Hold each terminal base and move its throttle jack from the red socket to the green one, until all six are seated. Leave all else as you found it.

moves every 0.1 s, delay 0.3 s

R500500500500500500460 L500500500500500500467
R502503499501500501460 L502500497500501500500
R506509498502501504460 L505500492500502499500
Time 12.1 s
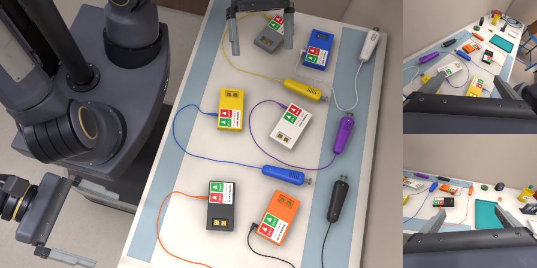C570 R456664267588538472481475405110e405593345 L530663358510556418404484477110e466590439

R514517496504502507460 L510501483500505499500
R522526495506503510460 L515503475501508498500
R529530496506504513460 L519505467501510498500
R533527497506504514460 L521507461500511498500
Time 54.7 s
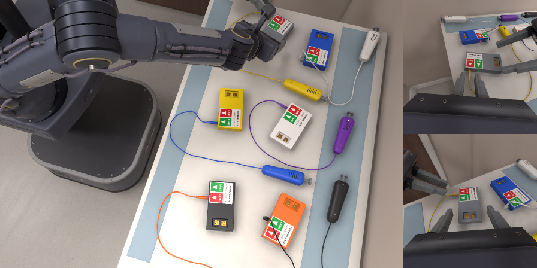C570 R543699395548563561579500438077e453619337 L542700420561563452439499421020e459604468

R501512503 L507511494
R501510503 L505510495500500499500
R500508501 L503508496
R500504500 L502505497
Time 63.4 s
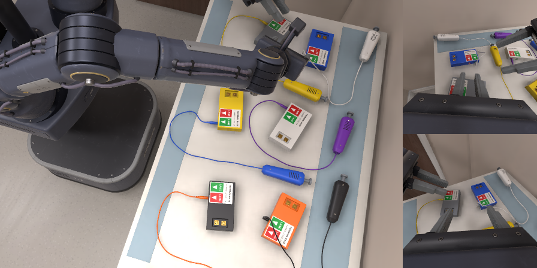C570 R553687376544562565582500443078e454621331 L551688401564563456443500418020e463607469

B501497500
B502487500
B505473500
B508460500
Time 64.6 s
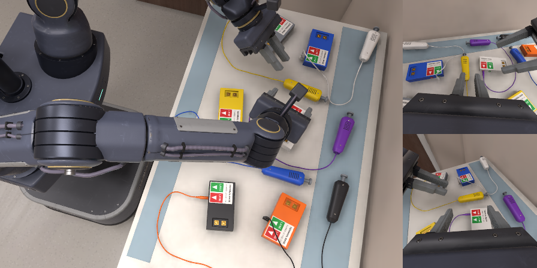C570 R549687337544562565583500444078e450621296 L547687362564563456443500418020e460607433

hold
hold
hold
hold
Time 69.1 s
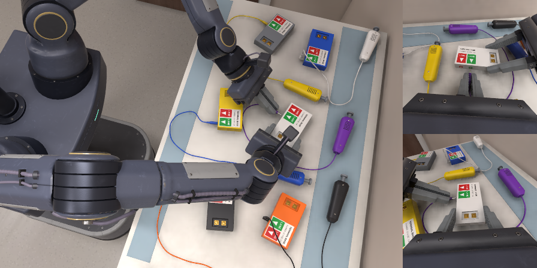C570 R549707328545562564582500443060e455632280 L544707344564563457444500417006e473628426

hold
L500499499500501499500
L501499499
R499499500500499500500 L502499498500501500500
R498499500 L503499497
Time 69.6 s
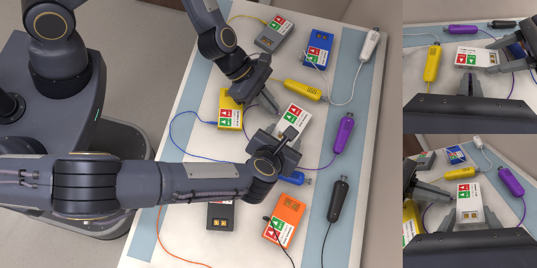C570 R549707328545562564582500443060e455632280 L545707344564563456444500417006e473628426

R496499501501498500500 L505499496
R495499503501497501500 L506499495500500499500
R494499504 L507499495
R493499505501496501500 L507498495
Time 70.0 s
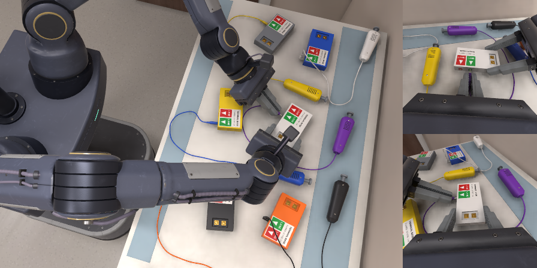C570 R549707328545562564582500443060e455632280 L546707343564563456443500418006e473628425

R491499506 L507498496
hold
R494499505 L503498499
R496499503501497501500 L500499500
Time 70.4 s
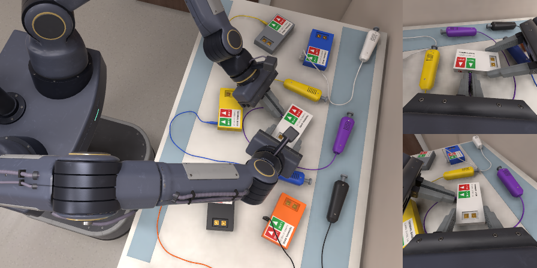C570 R549707327545562564582499443060e455631280 L547708341563563455443500418005e475628423

R498500502501499500500 L499499501
R499500500500500500500 L499499501500500500500
L498499500
hold
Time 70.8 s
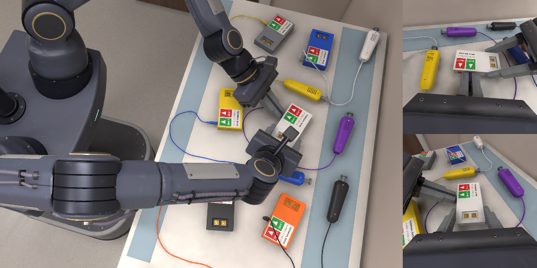C570 R549707328544562564582500443060e455632280 L547707342564563456443500418005e474628423

R500499499500501500500
hold
R500499499500501499518 L499499500500500500515
hold
hold
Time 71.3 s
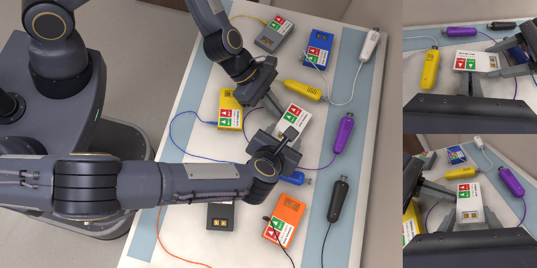C570 R549707328544562565582500443060e455632280 L547707342564563456443500418005e474628424

hold
hold
hold
L499498500
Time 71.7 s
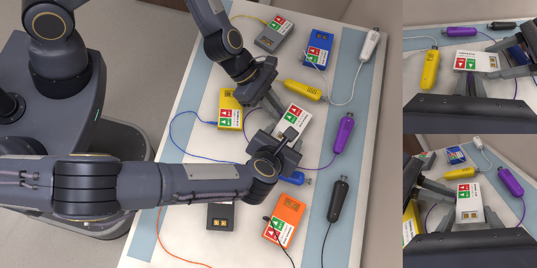C570 R550707328545562564582500443078e455632280 L547707342563563456443500418020e474628423

R498495499 L497495501
R497489498 L494490502
R495481495 L491482503500499499500
R493476492500499500500 L487476501
R488472486500496500500 L481471492500497499500
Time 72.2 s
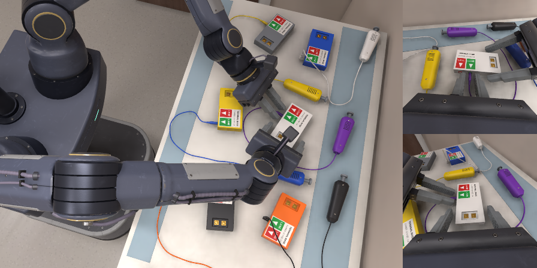C570 R549706328545562564582500443078e454630279 L547706342563563456443500418020e473625424

R483472480500494500500 L476470481500494500500
R478474472500492500500 L472472471500492499500
R475478469500491501500 L470477467500491499500
R474484467500490500500 L467484464499490499500
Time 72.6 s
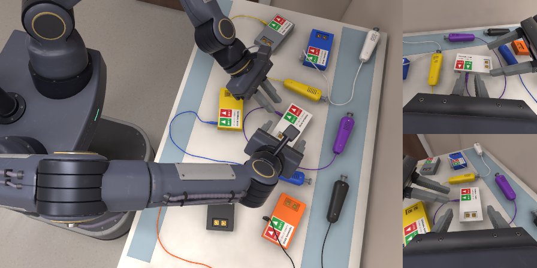C570 R546695323543562566584500446078e449623276 L540696341566562458446500416020e466616421

R472491466500489500500 L465490462499490499500
R470496464500489500500 L464495460500490498500
R471498465500489500500 L465498461500489498500
R471500464500489501500 L464500461500489498500e517510447
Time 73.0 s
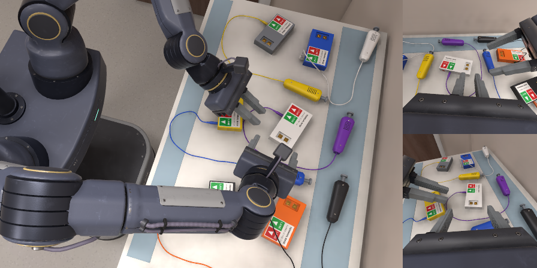C570 R535687310534562571591499458078e443619267 L527687327572561467458500409020e468613410

R471503463500489501500 L464503461500489499500
R472508465500489500500 L466509463499490499500
R473513468500490500500 L467514465499490498500
R474521470500491500500 L469522467500491498500
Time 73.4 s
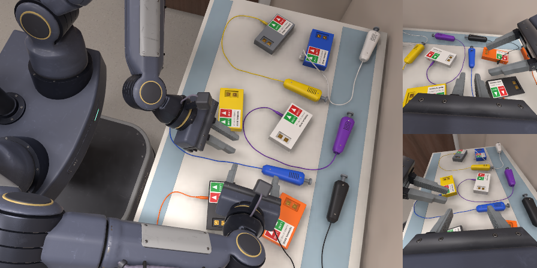C570 R524687296523562575596500471078e439618260 L514687312577559477471501404020e473615394

R478524474500492500500 L473525471500492499500
R483521480500493501500 L479522478500494500500
R489514487500495501500 L486514486499496500500
R494506495 L494506495
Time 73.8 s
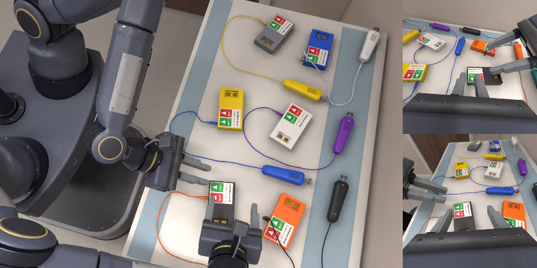C570 R512694280511562578599499486078e437623251 L498694295581558489487501401020e475624362

hold
R499499501 L499500501500500500500
hold
hold
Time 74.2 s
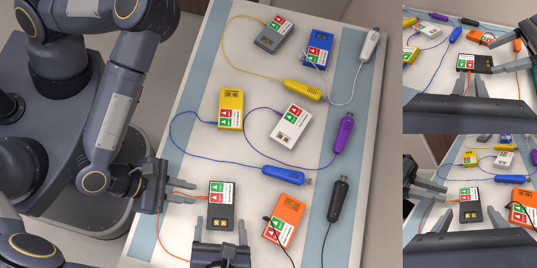C570 R508699275506562578600500492078e438625249 L493700289582557493492500400020e473627355

hold
R500499502 L500499502
R500499503
L500499502
hold
